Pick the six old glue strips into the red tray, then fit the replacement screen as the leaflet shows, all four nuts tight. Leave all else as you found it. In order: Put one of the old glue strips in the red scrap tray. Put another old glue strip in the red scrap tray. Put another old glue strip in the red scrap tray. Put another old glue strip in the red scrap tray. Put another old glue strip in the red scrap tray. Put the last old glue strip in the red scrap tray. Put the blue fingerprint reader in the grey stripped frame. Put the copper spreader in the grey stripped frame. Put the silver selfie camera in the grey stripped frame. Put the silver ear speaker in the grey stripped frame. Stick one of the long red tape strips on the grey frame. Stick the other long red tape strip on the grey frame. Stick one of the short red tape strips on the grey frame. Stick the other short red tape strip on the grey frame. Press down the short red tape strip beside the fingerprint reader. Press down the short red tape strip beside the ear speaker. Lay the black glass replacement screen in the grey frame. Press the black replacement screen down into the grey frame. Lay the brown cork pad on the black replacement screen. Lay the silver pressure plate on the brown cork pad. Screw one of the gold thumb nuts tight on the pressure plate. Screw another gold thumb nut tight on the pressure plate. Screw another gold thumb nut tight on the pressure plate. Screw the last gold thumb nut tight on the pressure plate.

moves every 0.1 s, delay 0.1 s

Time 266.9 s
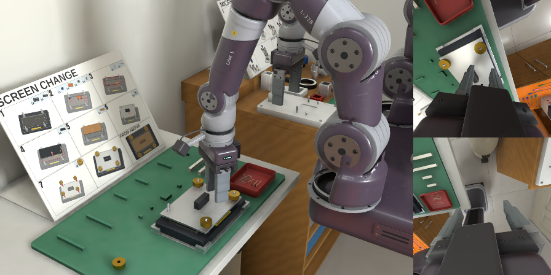C528 R553631548500600500555500584094e597529519 L504655464501600500545499411036e531535449

L479500483499459501500
L480499483499459501500
L481499484499459501500
L481500485499458501500
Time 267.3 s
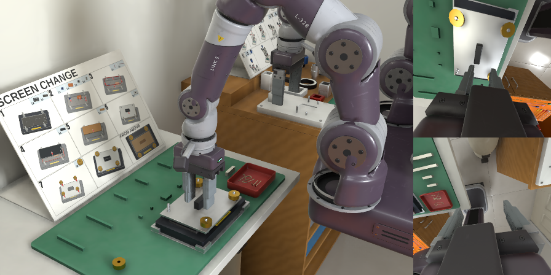C528 R553631548500600500555500584094e597529519 L495655457501600500589499454036e526536445

L481500485500458501500
L482499485500458501500
L482499485499458500500
L482499486499459500500
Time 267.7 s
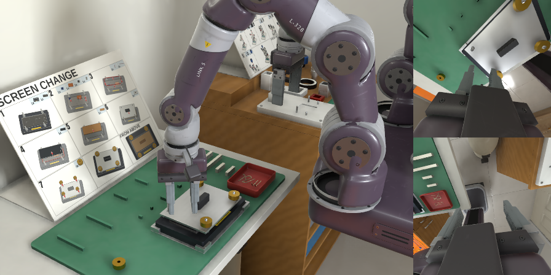C528 R553631548500600500554500584094e597529519 L486655451501600500599499517036e522537441

L483500485499459501500
L482499485500459501500
L482499485500458501500
L481499485499459501500
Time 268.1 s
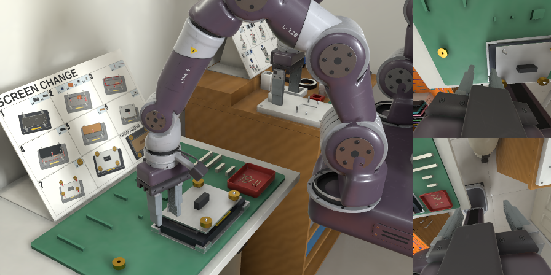C528 R553631548500600500554500584094e597529519 L478655444501600500569499573036e517539438

L481499485499460500500
L480499484500460501500
L479499483500461501500
L478500482500462501500
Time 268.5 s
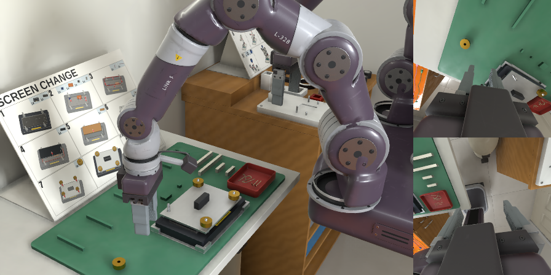C528 R553631548500600500554500584094e597529519 L469655437501600500513500599036e513542434

L478504482500465501500
L479509483499471501500
L484515487499482501500
L491520492500493500500
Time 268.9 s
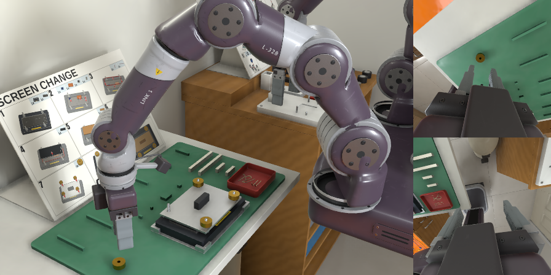C528 R553631548500600500555500584094e597529519 L459658430501600500465501594036e506547430

L496518496500498500500
L500512499
L502505500
hold
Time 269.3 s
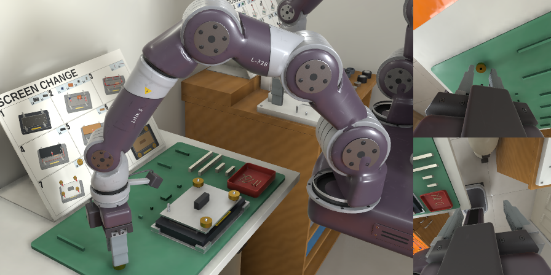C528 R553631548500600500555500584094e597529519 L457665428501600500461501592036e501553429

hold
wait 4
L501498501
hold
hold
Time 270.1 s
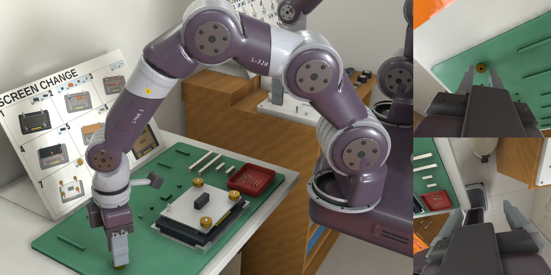C528 R553631548500600500555500584094e597529519 L457665428501600500462501592036e501553429

hold
L501505499
L501511498
L501512498500500501500
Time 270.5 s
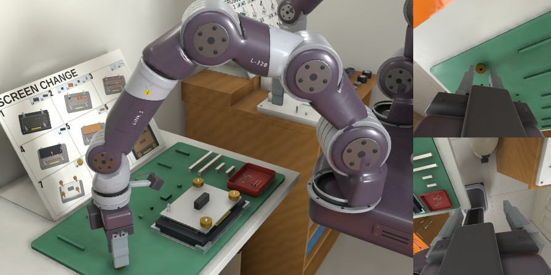C528 R553631548500600500555500584094e597529519 L457667428501600500462501592036e501554429

L501510499
L501505500
L502501500
hold
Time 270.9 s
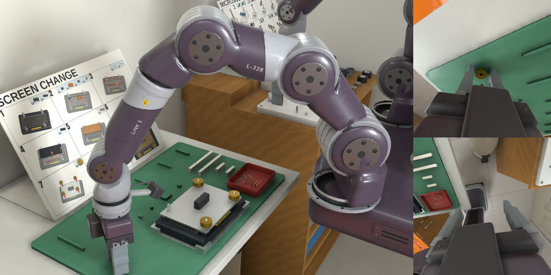C528 R553631548500600500555500584094e597529519 L457671428500600500462500592036e499557429

L501499500
L501499500500500500485
hold
L501499500
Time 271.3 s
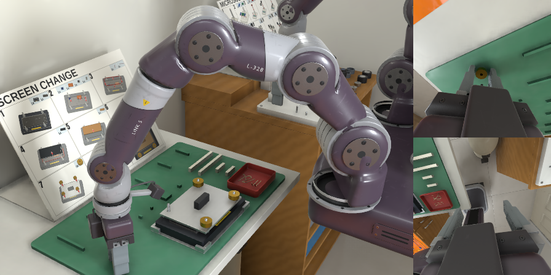C528 R553631548500600500555500584094e597529519 L457671427500600500462500592025e499557429

hold
hold
L501499500500500500495
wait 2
L501492500
L501484501
L504472503500499500500
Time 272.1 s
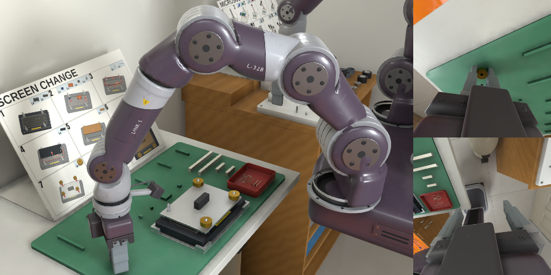C528 R553631548500600500555500584094e597529519 L457670428500600500462500592025e499556429

L506465506500495500500
L511470513500483500500
L516480519500470500500
L518489520500462500500
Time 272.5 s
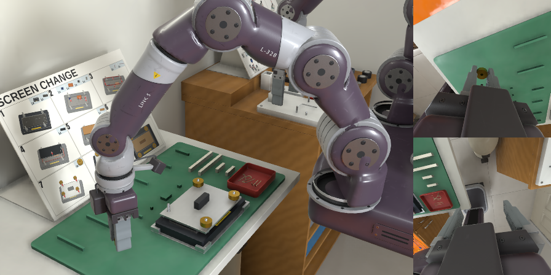C528 R553631548500600500555500584094e597529519 L459657431500600500450500587025e506547431

L517495520501460500500
L516498519501459500500
L516499518501458500500
L516499518501458500500
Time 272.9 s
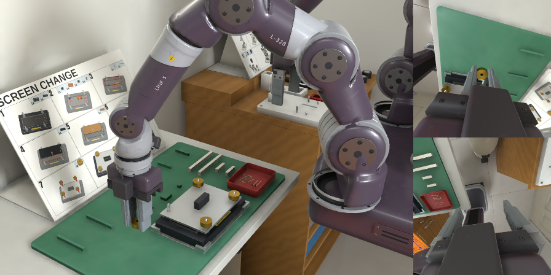C528 R553631548500600500555500584094e597529519 L467655439500600499410500543025e511543435

L516499517500458500500
L516499517500458500500
L516499518501459500500
L517499519501461500500
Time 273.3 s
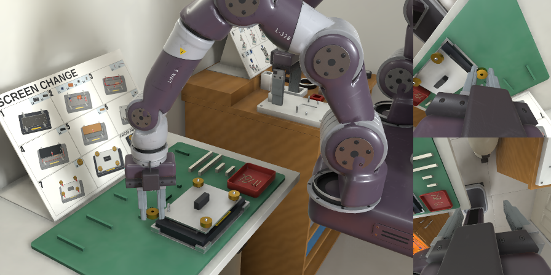C528 R553631548500600500555500584094e597529519 L473655447500600499402500480025e515541439

L516499518500465500500
L514500516500471500500
L512500514501478500500
L510500510501486500500
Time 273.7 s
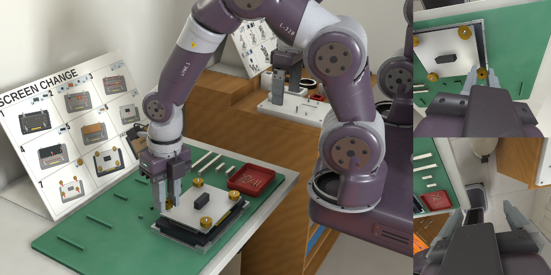C528 R553631548500600500555500584094e597529519 L480655455500600499426499433025e518540444

L507500506500493500500
L503500503500497500500
hold
hold
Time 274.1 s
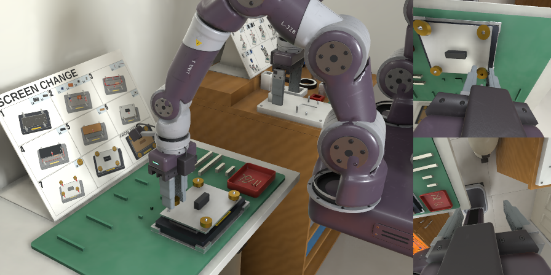C528 R553631548500600500555500584094e597529519 L483655459500600499437500423025e520540445

hold
hold
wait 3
L498499502
L495500505
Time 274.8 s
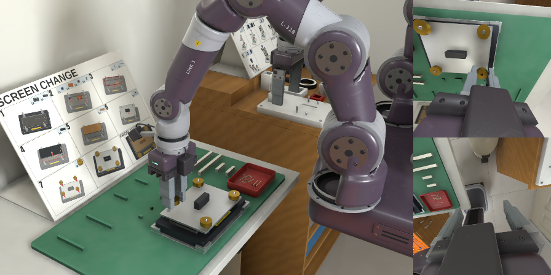C528 R553631548500600500555500584094e597529519 L482655459500600500437500423025e519540445

L494500506
L495500504
L498500502
hold
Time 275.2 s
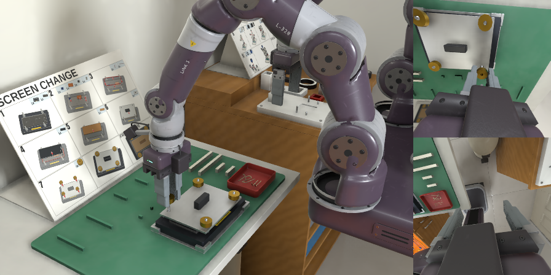C528 R553631548500600500555500584094e597529519 L479656461500600500436500423025e518541447

hold
hold
hold
L500500499
L500502499
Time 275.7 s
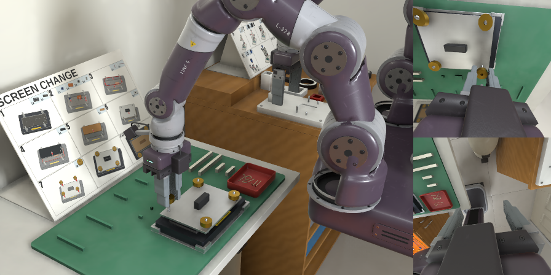C528 R553631548500600500555500584094e597529519 L479656461500600500436500423025e518541447

L501504500
L501504500
L501504499
L501504499
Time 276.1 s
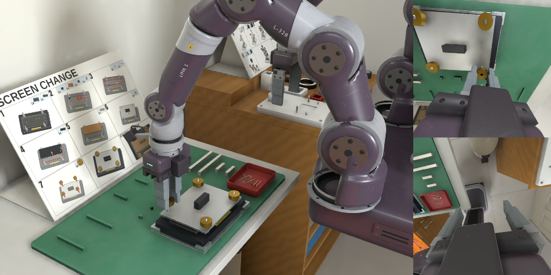C528 R553631548500600500555500584094e597529519 L479658461500600500436500423025e517542447

L501504500
L501504500
L501505500
L501504500
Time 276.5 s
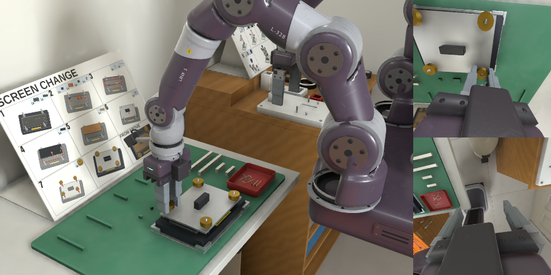C528 R553631548500600500555500584094e597529519 L479660461500600500437500423025e515544448

L501499500
hold
hold
hold
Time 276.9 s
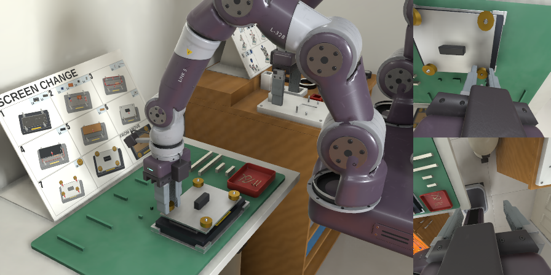C528 R553631548500600500554500584094e597529519 L479660461500600500437500423025e515544448

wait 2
L501499499500524500504
L501499499500548500500
L500499499500556500500
L500499499500556499500
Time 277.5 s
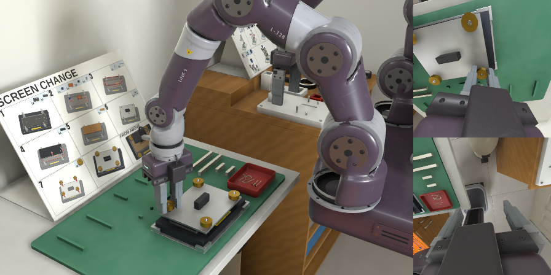C528 R553631548500600500555500584094e597529519 L479660461500600500413500450024e515544448

L500499499500556500500
L500499499500556500500
L500499500500557500500
L501499500500557500500
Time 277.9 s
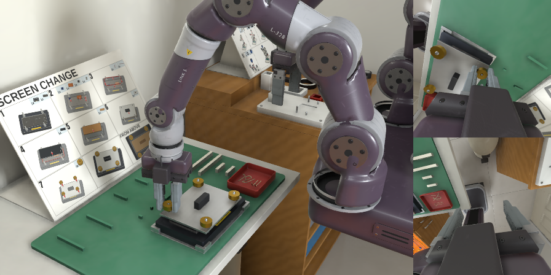C528 R553631548500600500555500584094e597529519 L479661461500600500406500534024e515544448

L501499500500556500500
L501499500500556499500
L501499500500557499500
L501499500500556500500
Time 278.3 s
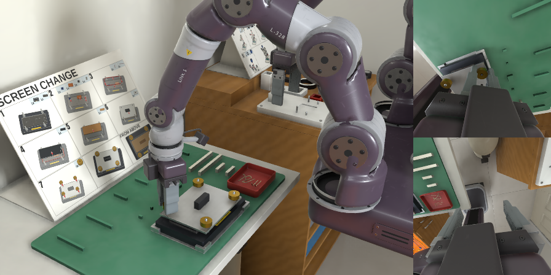C528 R553631548500600500554500584094e597529519 L479661461500600500466500594024e515544448

L501499500500556500500
L501499500500557500500
L501499500500557500500
L501499500500557500500
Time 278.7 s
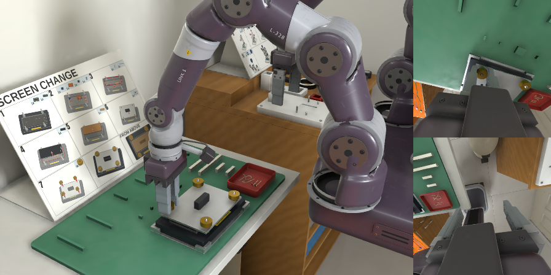C528 R553631548500600500555500584094e597529519 L479661461501600500550500586024e515544448

L501499499500556500500
L501499499500556500500
L501499499500557500500
L501499499500557500500
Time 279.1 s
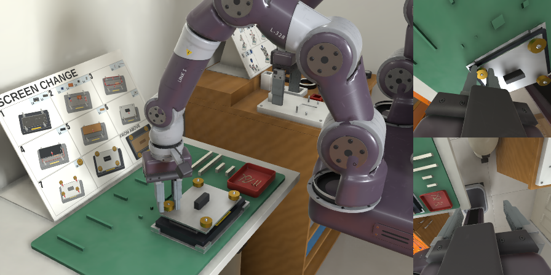C528 R553631548500600500555500584094e597529519 L479661461500600500599500517024e515544448

L501499499500556500500
L501499499500556500500
L501499499500557500500
L501499499500557500500
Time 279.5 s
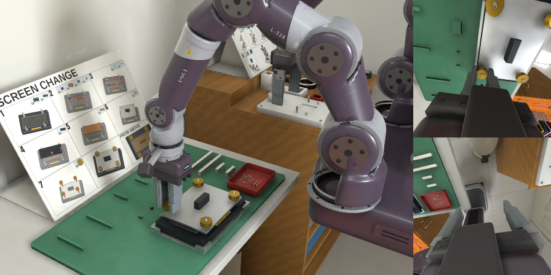C528 R553631548500600500555500584094e597529519 L479661461500600500576500435024e515544448

L501499499500556500500
L501499499500553500510
L501499499500533500507
L501499499500511500500
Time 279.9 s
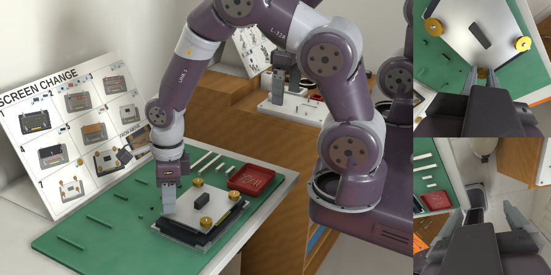C528 R553631548500600500554500584094e597529519 L479661461500600500501500400033e515544448

hold
L501500500500495500500
L501500500500475500500
L501499500500454500500
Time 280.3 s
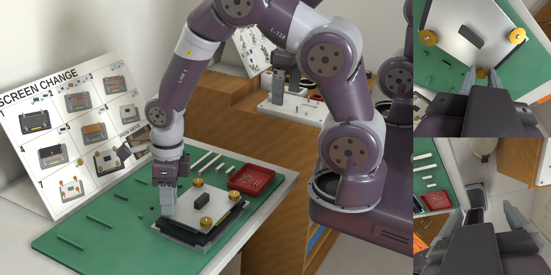C528 R553631548500600500555500584094e597529519 L479661461500600500494500400031e515544448

L501499499500445500500
L501499499500443500500
L501499500500443500500
L501499500500443500500
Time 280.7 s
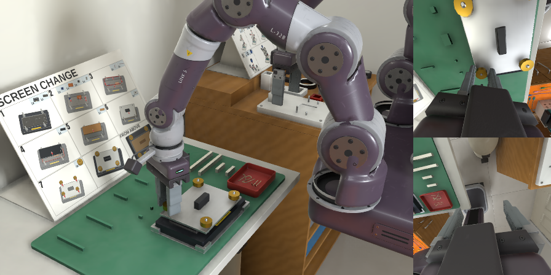C528 R553631548500600500555500584094e597529519 L479661461501600500566500425031e515544448

L501499500499443500500
L501499499499443500500
L501499500500443500500
L501499500500443501500
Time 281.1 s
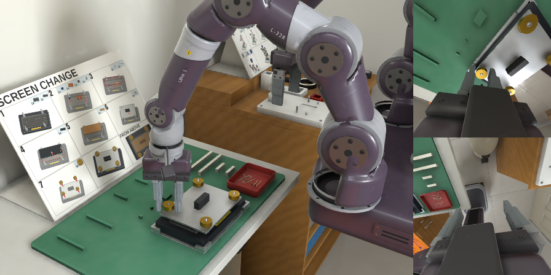C528 R553631548500600500555500584094e597529519 L479661461500600500600500503031e515544448

L501499499500443501500
L501499499500443500500
L500499500500443500500
L500499500500443500500
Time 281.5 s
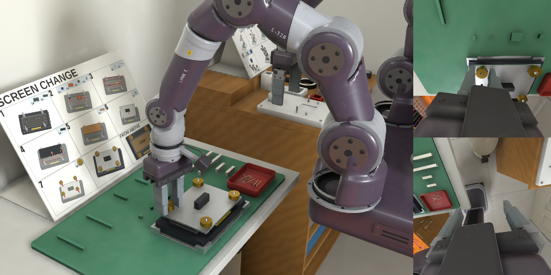C528 R553631548500600500555500584094e597529519 L480661461500600500561500579031e515544448

L501499500500443500500
L501499500500443500500
L501499500500443501500
L501499499500443501500
